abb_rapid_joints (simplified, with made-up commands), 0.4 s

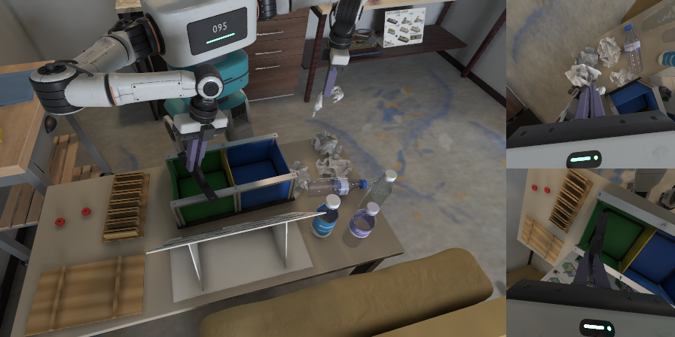R joints 105 46 -101 117 -86 103 70, 391 -256 997, -1 -31 -95, 1 95 -31, 11. L joints 104 58 -89 115 -78 98 -72, 398 251 1038, 0 -1 -100, 76 -65 0, 2. Torso joints 383. Base. Camera 892 -409 1616, -50 36 -79, 58 82 1
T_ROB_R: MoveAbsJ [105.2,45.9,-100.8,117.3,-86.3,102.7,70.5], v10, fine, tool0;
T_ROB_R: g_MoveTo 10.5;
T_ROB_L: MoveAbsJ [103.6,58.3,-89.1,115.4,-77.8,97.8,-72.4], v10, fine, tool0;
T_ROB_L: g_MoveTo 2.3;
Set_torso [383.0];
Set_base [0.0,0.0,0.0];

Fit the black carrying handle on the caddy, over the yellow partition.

T_ROB_R: MoveAbsJ [106.5,29.0,-102.0,108.9,-76.7,99.5,93.3], v300, fine, tool0;
T_ROB_R: g_MoveTo 0.0;
T_ROB_L: MoveAbsJ [103.7,58.2,-89.0,115.3,-77.6,98.0,-72.4], v10, fine, tool0;
T_ROB_L: g_MoveTo 0.0;
Set_torso [381.7];
Set_base [0.1,0.0,0.0];
